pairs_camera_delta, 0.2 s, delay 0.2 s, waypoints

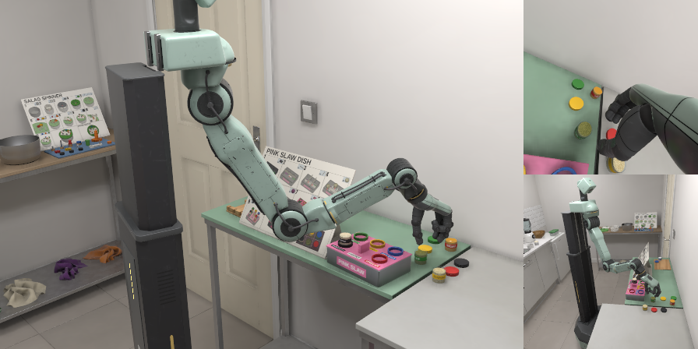R 506 189 1792, 3 94 33, 93 -15 34, 46, tips 20 24 149, 31 89 150, 8 88 150, -13 48 80. Base. Camera 891, -4 -94 -33

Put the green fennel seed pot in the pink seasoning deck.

position x=-6 y=+11 z=+20 rotation rx=+0.0 ry=-1.0 rz=-0.4 grip=-7 thumb thumb_x=+0 thumb_y=+4 thumb_z=-1 index index_x=+0 index_y=-2 index_z=+0 middle middle_x=+0 middle_y=-2 middle_z=-1 ring ring_x=+0 ring_y=+1 ring_z=+0
